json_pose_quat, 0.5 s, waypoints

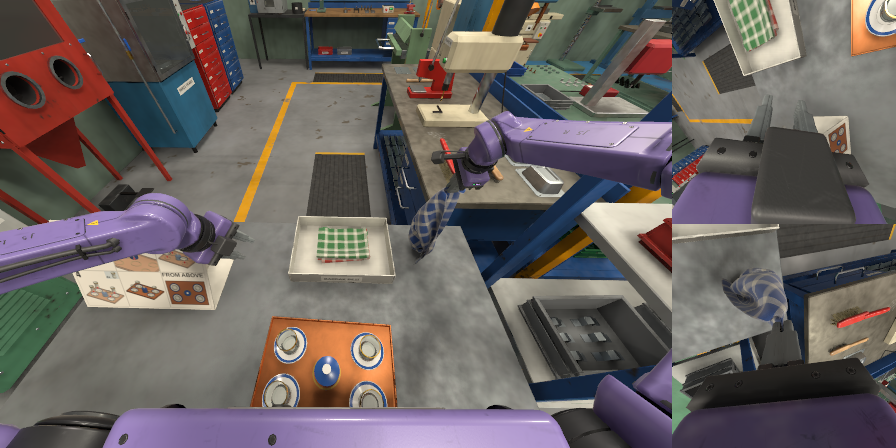R 621 -333 1118, 37 -7 -93, 93 4 36, 3. L 433 227 1093, 40 -24 -88, -75 46 -47, 33. Base. Head 0 50. Camera 128 1 1542, 64 0 -77, 0 -100 0
{"right": {"position": [0.621, -0.333, 1.118], "rotation": [0.159, 0.685, 0.703, 0.104], "gripper": 0.003}, "left": {"position": [0.433, 0.227, 1.093], "rotation": [0.118, -0.476, 0.846, -0.211], "gripper": 0.033}, "base": [0.000, 0.000, 0.000], "head": [0.002, 0.872]}

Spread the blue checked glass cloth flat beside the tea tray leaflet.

{"right": {"position": [0.633, -0.295, 1.257], "rotation": [0.234, 0.664, 0.685, 0.186], "gripper": 0.005}}
